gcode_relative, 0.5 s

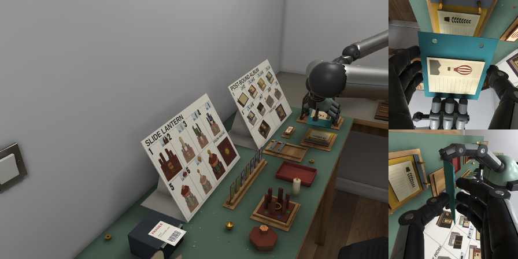R 441 -81 164, 1 90 -43, 0 43 90, 9, tips 0 -15 145, 23 13 146, 0 12 147, -23 11 148. L 441 -23 131, -5 -59 -81, 100 -2 -5, 96, tips 0 60 145, 23 -53 147, 0 -54 147, -23 -54 147. Base. Camera 213 1349 785, 47 -75 -47, -86 -51 -5

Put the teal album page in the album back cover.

T1 G91 G1 X-0.2 Y-3.4 Z1.7 A0.0 B0.0 C0.0 S17.5
T2 G91 G1 X-0.2 Y1.0 Z-1.5 A0.6 B0.1 C0.0 S80.9
